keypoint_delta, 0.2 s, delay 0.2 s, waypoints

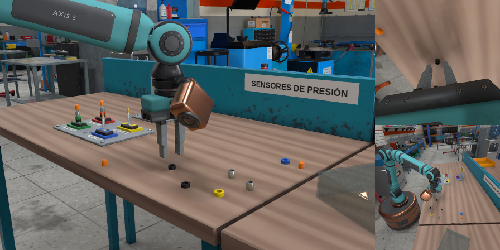R -40 254 778, 0 100 0, 84 0 54, 28. Camera 296, -1 25 97, 100 2 0

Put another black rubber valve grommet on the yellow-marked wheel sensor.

R499503501
